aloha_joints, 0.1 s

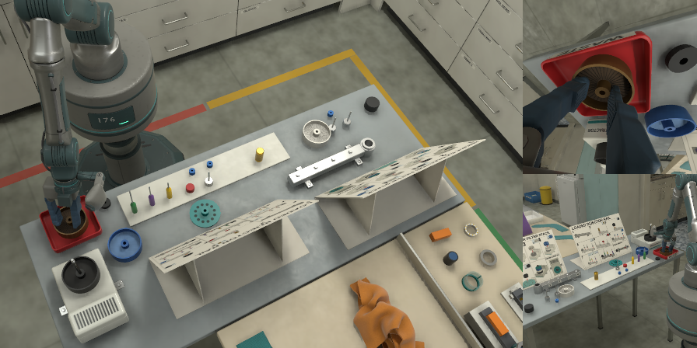R joints 16 32 122 -6 6 8, 546 -155 33, 33 -11 -94, 31 95 0, 34. Torso joints 199. Base. Camera 1268 51 1444, -46 22 -86, 28 96 9
[0.287, 0.566, 2.123, -0.104, 0.098, 0.133, 0.38, 0.199, 0.000, 0.000, 0.000]

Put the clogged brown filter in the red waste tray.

[0.286, 0.565, 2.123, -0.110, 0.098, 0.139, 0.38, 0.199, 0.000, 0.000, 0.000]
